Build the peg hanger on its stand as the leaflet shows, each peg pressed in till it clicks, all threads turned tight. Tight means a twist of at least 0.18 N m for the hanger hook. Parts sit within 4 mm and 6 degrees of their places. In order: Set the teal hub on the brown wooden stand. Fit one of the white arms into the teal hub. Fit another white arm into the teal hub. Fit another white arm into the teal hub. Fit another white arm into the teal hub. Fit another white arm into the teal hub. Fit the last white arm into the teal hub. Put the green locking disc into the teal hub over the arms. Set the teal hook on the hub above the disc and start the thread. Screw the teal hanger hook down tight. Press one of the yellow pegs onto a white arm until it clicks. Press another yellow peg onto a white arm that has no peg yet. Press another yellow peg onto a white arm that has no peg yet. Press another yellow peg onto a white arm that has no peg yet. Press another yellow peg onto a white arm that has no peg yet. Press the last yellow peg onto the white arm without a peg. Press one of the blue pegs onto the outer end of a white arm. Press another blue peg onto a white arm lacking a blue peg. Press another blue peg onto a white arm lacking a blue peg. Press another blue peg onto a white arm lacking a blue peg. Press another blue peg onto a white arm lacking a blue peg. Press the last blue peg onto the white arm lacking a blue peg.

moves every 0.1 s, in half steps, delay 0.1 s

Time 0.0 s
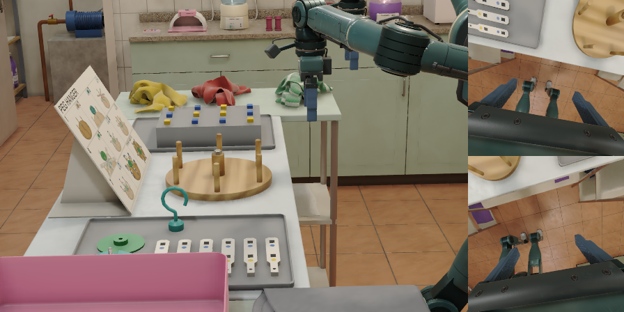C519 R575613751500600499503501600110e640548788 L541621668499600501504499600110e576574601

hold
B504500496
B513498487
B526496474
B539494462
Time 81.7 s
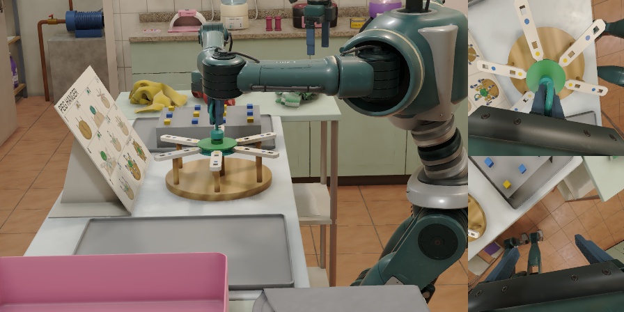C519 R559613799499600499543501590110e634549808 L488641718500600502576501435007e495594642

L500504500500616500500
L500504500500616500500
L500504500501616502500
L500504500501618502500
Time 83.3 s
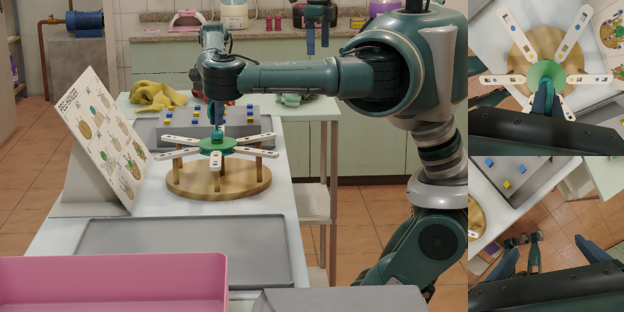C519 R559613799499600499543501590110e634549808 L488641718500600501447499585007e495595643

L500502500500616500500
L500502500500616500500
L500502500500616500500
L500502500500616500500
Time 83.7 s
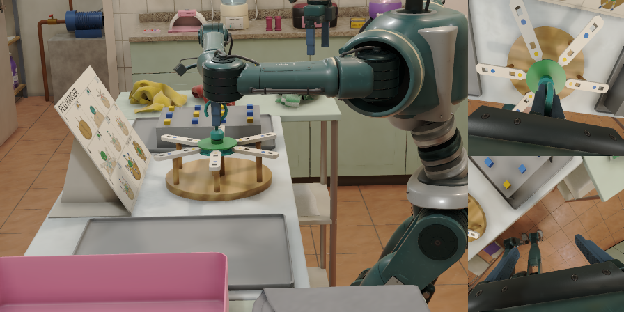C519 R559613799499600499543501590110e634549808 L488641718500600501530499596007e495596643

L500502500500616500500
L500502500500610500500e501494497
L500502500500590500500
L500502500500564500500
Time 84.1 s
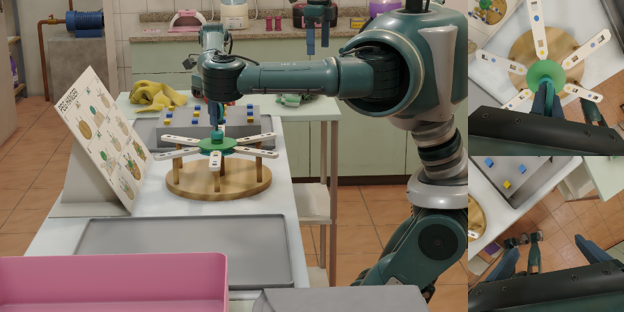C519 R559613799499600499543501590110e634549808 L488641718500600502588499547007e495595642

L500500500500534500500
hold
hold
L500500500500500500513
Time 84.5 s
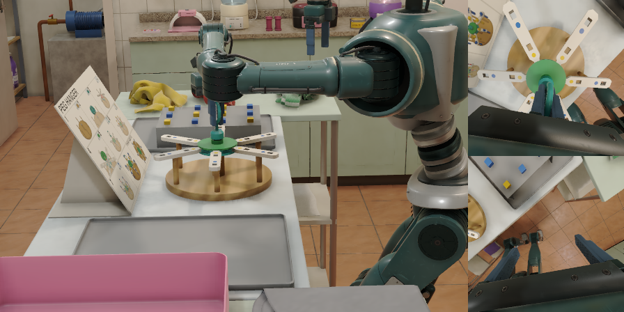C519 R559613799499600499543501590110e634549808 L488641718500600502594500533007e495595642

hold
hold
hold
L498500501500496500540
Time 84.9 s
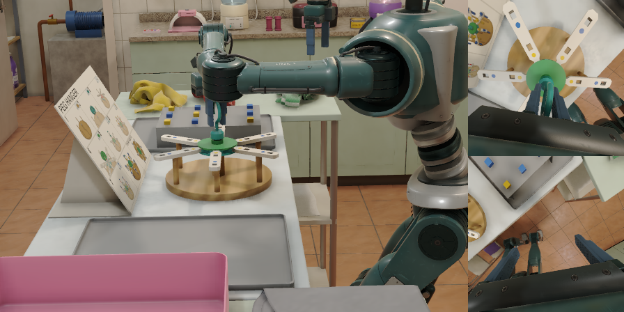C519 R559613799499600499543501590110e634549808 L488641718500600502594500533020e495595642

L498500501500480500540
L500500500500458500540
L500500500500428500535
L500500500500404500500
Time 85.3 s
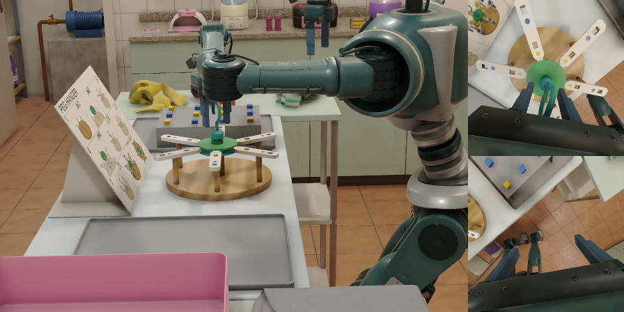C519 R559613799499600499543501590110e634549808 L488641718499600502580500561056e495595643

L500500500500394500500
L500500500500390500500
L500500500500390500500
L500500500502390499500
